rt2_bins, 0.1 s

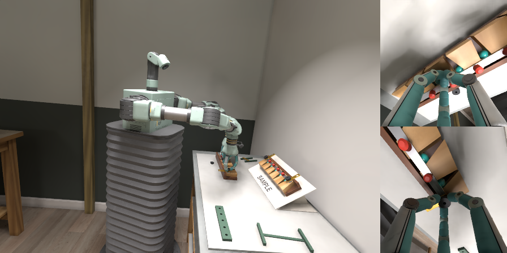R 478 136 70, 0 0 -100, 75 -66 0, 18, tips 0 -16 146, 17 7 146, -15 9 146. L 443 313 61, 1 0 -100, 24 -97 1, 0, tips 0 6 146, 4 -3 146, -6 -2 146. Base. Camera 613 -1028 547, -31 93 -21, 94 34 9

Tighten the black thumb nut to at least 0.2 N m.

0 128 128 128 128 128 83 249 128 128 128 128 129 128 128 128 128 128 128 128 128 128 128 178 128 128 128 128 128 128 128 128 128 128 128 128
